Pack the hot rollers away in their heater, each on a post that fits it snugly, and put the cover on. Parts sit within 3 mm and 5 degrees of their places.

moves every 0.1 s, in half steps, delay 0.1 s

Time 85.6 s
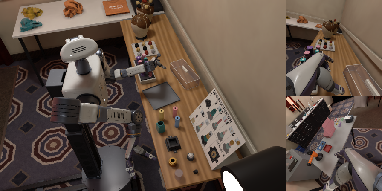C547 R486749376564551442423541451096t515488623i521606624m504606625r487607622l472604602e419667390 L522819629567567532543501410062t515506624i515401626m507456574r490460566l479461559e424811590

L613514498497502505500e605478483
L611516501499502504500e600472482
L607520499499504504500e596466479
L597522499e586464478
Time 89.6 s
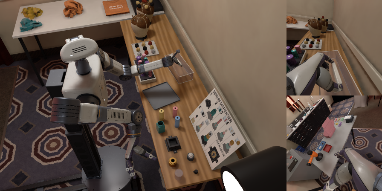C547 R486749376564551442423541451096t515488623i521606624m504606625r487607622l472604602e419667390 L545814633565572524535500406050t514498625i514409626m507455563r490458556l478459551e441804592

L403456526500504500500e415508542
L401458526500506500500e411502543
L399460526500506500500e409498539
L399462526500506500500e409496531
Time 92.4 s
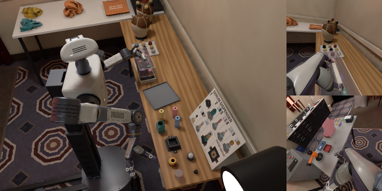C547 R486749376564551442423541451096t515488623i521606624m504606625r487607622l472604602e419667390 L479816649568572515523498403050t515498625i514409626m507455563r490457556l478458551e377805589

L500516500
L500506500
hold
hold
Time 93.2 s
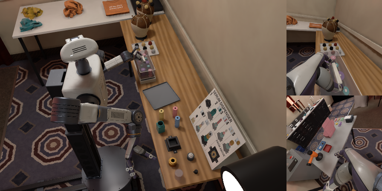C547 R486749376564551442423541451096t515488623i521606624m504606625r487607622l472604602e419667390 L479819650568572515523498403050t515498625i514409626m507455563r490457556l478458551e377805588

hold
hold
hold
hold
L498502500
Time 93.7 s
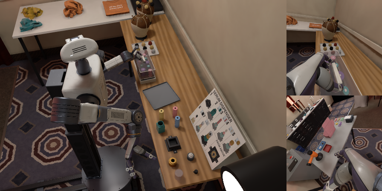C547 R486749376564551442423541451096t515488623i521606624m504606625r487607622l472604602e419667390 L479819649568572515523498403050t515498625i514409626m507455563r490457556l478458551e377805588

L498506500
L498510500
L500512500
L500512500
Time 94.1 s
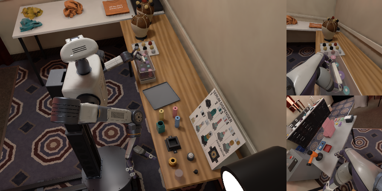C547 R486749376564551442423541451096t515488623i521606624m504606625r487607622l472604602e419667390 L479821649568572515523498403050t515498625i514409626m507455563r490457556l478458551e377806587

L500512500
L500510498
L500510498
hold
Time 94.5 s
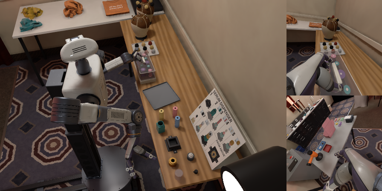C547 R486749376564551442423541451096t515488623i521606624m504606625r487607622l472604602e419667390 L479823649568572515523498403050t515498625i514409626m507455563r490457556l478458551e377806586

hold
L498502500t502476499i501523500
L500502500t501488501i501511501
Lt499500500i500499500
Lt500503500i500498500
Lt500504500i500496500
Lt500507500i500494500m500501503r500501502l500501502
Li500495499m500501507r500503504
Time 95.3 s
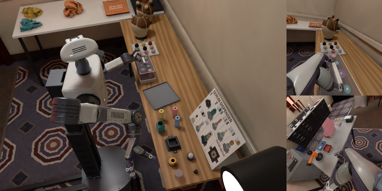C547 R486749376564551442423541451096t515488623i521606624m504606625r487607622l472604602e419667390 L479824649568572515523498403057t515502625i515404626m507455563r490457556l478458551e377806585

Lt500504499i500497499m500501508r501503505l501502505
Li500498499m500500506r500501506l501501503
L500500500i500496499m500500505r500500504
Lt500501500r500499503l501501503
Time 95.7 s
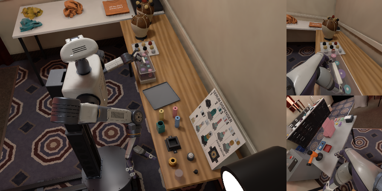C547 R486749376564551442423541451096t515488623i521606624m504606625r487607622l472604602e419667390 L479824649568572515523498403062t515507624i515402626m507457571r490460563l478460556e377806585

Li501496499r500500502
L500498500i500499500r500500502
L500488500l500500502
L498470498e496492517
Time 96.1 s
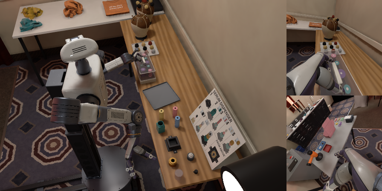C547 R486749376564551442423541451096t515488623i521606624m504606625r487607622l472604602e419667390 L479824649568572515523498403065t515508624i515398625m507457574r490460566l479461558e377806586

L495446493502500498500e492488517
L488424484501500496500e490488514
L477414467503498492500e481492495
L463418451504496487500e468498472
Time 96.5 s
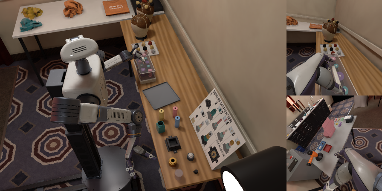C547 R486749376564551442423541451096t515488623i521606624m504606625r487607622l472604602e419667390 L477812647569570516523499403065t515507624i515399625m507457574r490460566l479461560e375804588

L453436440506496485500e458500447
L453456438506496485500e454502434
L460474443504496487500e458500431
L470488456503496490500e460494447
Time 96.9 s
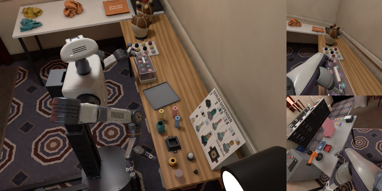C547 R486749376564551442423541451096t515488623i521606624m504606625r487607622l472604602e419667390 L469800636575563520526500403065t515507624i515399625m507457574r490460566l479461560e366805576

L480496474503498492500e468488470
Le480490489
hold
hold
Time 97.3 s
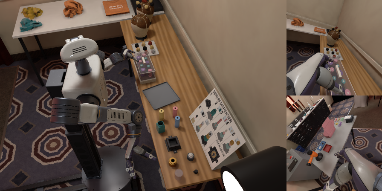C547 R486749376564551442423541451096t515488623i521606624m504606625r487607622l472604602e419667390 L466799631578559523528500404065t515507624i515399625m507457574r490460566l479461560e362803572

L500502500
hold
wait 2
L500502500
hold
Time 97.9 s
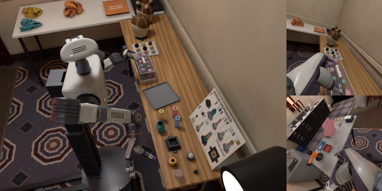C547 R486749376564551442423541451096t515488623i521606624m504606625r487607622l472604602e419667390 L466799631578559522527500404065t515507624i515399625m507457574r490460566l479461560e362803572

hold
hold
hold
hold
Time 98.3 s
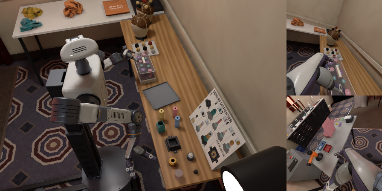C547 R486749376564551442423541451096t515488623i521606624m504606625r487607622l472604602e419667390 L466799631578559522527500404065t515507624i515399625m507457574r490460566l479461560e362803572

hold
hold
hold
hold
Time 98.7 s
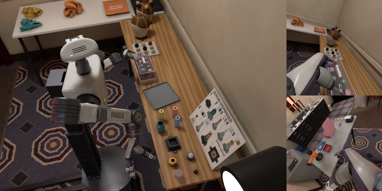C547 R486749376564551442423541451096t515488623i521606624m504606625r487607622l472604602e419667390 L466799631578559522527500404065t515507624i515399625m507457574r490460566l479461560e362803572

done
